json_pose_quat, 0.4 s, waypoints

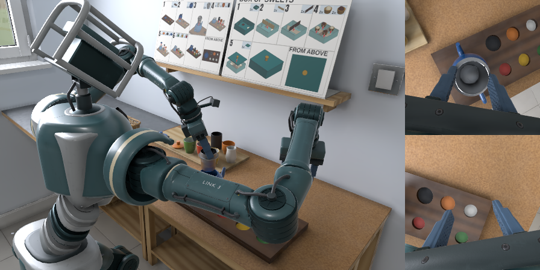R 419 -430 167, 23 13 -96, 48 -88 0, 65. L 345 -155 181, 30 -27 -91, -64 -77 1, 52. Base. Camera -341 -761 631, 67 62 -40, 68 -73 1
{"right": {"position": [0.419, -0.430, 0.167], "rotation": [0.035, -0.960, -0.246, -0.129], "gripper": 0.065}, "left": {"position": [0.345, -0.155, 0.181], "rotation": [0.076, 0.920, -0.334, 0.193], "gripper": 0.052}, "base": [0.000, 0.000, 0.000]}

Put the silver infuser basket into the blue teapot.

{"left": {"position": [0.342, -0.163, 0.172], "rotation": [0.078, 0.920, -0.333, 0.192], "gripper": 0.042}}
